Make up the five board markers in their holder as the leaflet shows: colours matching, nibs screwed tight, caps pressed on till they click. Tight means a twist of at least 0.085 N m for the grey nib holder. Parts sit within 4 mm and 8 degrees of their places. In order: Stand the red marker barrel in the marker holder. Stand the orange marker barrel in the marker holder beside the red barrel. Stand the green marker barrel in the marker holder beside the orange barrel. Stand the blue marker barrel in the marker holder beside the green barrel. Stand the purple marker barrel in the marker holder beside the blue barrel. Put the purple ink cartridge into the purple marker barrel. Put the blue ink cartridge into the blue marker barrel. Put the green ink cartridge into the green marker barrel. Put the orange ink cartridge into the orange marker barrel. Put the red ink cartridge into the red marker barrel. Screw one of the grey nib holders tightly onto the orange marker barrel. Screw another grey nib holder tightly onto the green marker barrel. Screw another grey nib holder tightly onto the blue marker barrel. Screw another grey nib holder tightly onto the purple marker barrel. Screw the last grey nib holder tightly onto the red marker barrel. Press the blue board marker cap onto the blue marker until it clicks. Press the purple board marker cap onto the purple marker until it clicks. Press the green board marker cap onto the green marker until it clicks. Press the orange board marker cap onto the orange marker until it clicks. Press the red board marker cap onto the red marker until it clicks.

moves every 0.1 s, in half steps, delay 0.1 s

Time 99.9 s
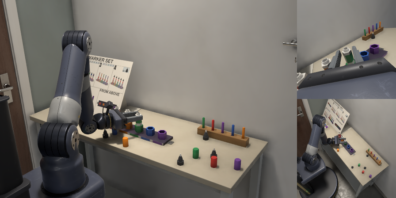C521 R487651589591506540540501409038e432562559

R485434508493500507503
R470444518489498515500
R456464531486496522500
R445488540483494528500
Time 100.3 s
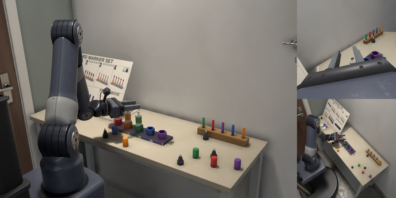C521 R483639591590513540541499409041e427550542

R438506544480494531500
R434516546479492532500
R433520544479492532500
R433520544479492532500
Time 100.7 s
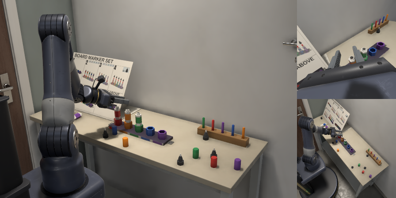C521 R469639601583538541546495411041e421545531

R433518544477492531500
R431518543477492531500
R430518545479494532500
R429518543479494532500
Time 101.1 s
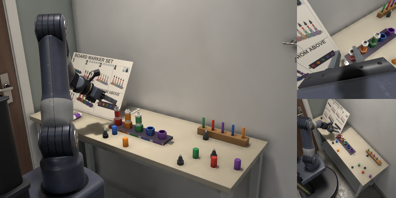C521 R454643611569562537552492415041e419544531

R430518542478492534500
R430516542478492534500
R430516542479492532500
R427514542479492532500
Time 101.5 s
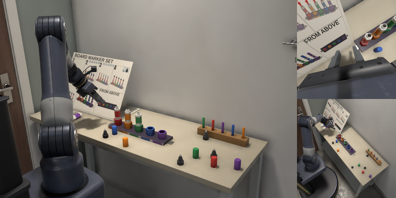C521 R438646621551582528558491419041e417547537

R428512540479492532500
R427514542479492532500
R428514540479492532500
R430512539479494532500
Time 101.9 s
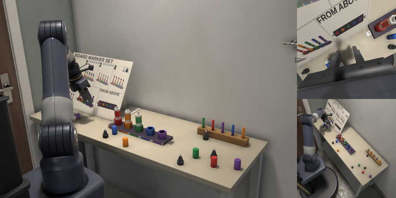C521 R422650630529594516565493424041e415553547

R430510539479494532500
R431510537479494532500
R437512534482494529500
R450524528486494522500
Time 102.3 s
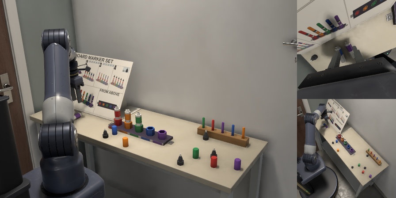C521 R406652639505600501570497428041e414563560

R467536519489496515500
R483540506495500509500
R496534499499500504500
R501520499
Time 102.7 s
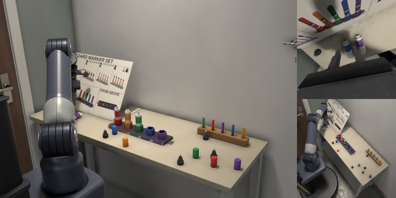C521 R398659644493599492572500430041e413572569

hold
hold
hold
hold
R501510496
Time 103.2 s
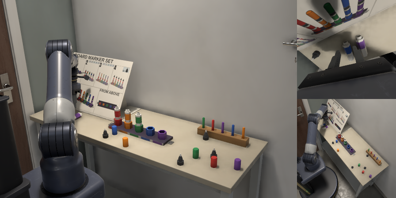C521 R398662644493599492572500431041e413573569

R501522496
R503532497
R501534499
R501532499
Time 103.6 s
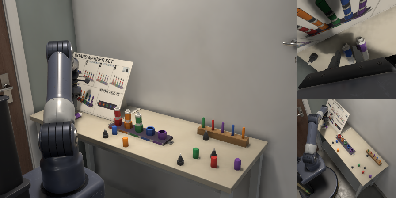C521 R398668644493599492572500431041e413574570

R500524497
R500512497
hold
hold
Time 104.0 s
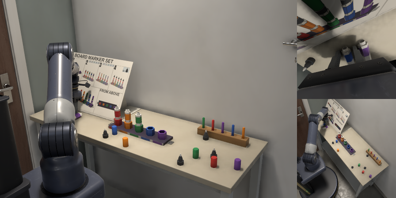C521 R398672644493599492572500431041e412576572

R501498499500500500460
hold
hold
R500498497
hold
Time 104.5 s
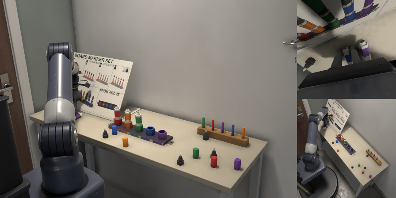C521 R398672644493599492572500431028e412577572

hold
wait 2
R501482499
R503464497
R508452494503502497500
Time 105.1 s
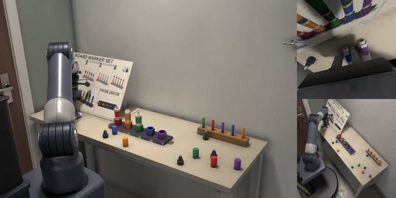C521 R398670644493599492572500431027e412576572

R516448488504502493500
R534454477508504488500
R553462465512504481500
R569466454517506475500
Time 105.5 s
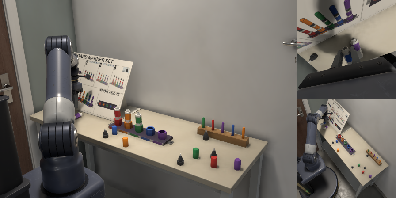C521 R404660641499600497570498429027e413569566

R578464449520508469500
R582464448520508469500
R582462448520506469500
R582462448520506469500
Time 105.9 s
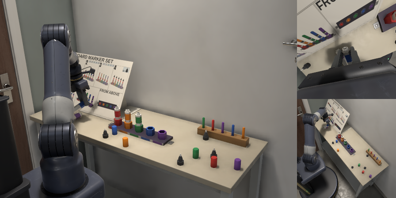C521 R421653630520597511566495425027e416555551

R584460446521508468500
R582460448521508468500
R582460448520508469500
R582460448520508469500
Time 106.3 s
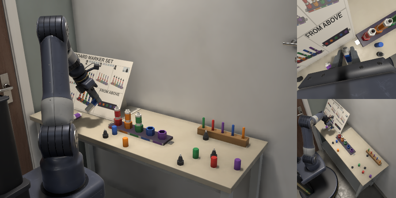C521 R439644619543587525561493421027e419546536

R582460448521508468500
R581458446521508468500
R581456446520508469500
R581456446520510469500
